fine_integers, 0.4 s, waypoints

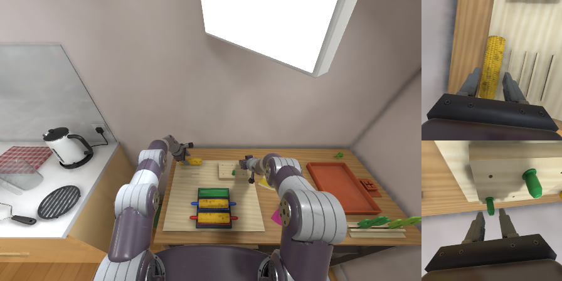R 631 -194 96, 70 14 -70, -20 98 1, 34. L 665 158 74, 24 -33 -91, -97 -1 -25, 51. Base. Camera 25 1 856, 72 1 -69, 1 -100 0
63118,-19368,9573,-2306,23430,1044,3355,66514,15834,7429,20959,-21721,6422,5144,0,0,0

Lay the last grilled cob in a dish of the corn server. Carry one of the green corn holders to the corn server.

64605,-19127,6958,-2285,23415,1039,3355,67425,14710,4286,20974,-21727,6452,5144,4,1,-2
